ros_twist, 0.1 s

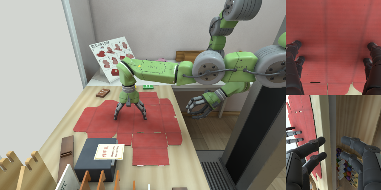R 275 -41 787, 77 0 -64, -64 -1 -77, 30, tips 18 -23 146, 18 23 146, -18 23 146, -18 -23 146. L 593 -7 795, 0 -1 -100, 100 1 -1, 126, tips 18 76 146, 18 -72 147, -18 -71 147, -18 76 146. Base. Camera 527 568 1258, 0 -86 -51, -100 0 -1

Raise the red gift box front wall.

right_twist: {linear: {x: 0.000, y: 0.000, z: 0.000}, angular: {x: 0.00, y: 0.00, z: 0.00}}
right_gripper: {position: 0.030}
right_thumb: {thumb_x: 0.000, thumb_y: 0.000, thumb_z: 0.000}
right_index: {index_x: 0.000, index_y: 0.000, index_z: 0.000}
right_middle: {middle_x: 0.000, middle_y: 0.000, middle_z: 0.000}
right_ring: {ring_x: 0.000, ring_y: 0.000, ring_z: 0.000}
left_twist: {linear: {x: -0.118, y: 0.021, z: 0.006}, angular: {x: 0.00, y: 0.00, z: 0.00}}
left_gripper: {position: 0.126}
left_thumb: {thumb_x: 0.000, thumb_y: 0.000, thumb_z: 0.000}
left_index: {index_x: 0.000, index_y: -0.011, index_z: -0.001}
left_middle: {middle_x: 0.000, middle_y: 0.000, middle_z: 0.000}
left_ring: {ring_x: 0.000, ring_y: 0.000, ring_z: 0.000}
cmd_vel: {linear: {x: 0.000, y: 0.000}, angular: {z: 0.00}}
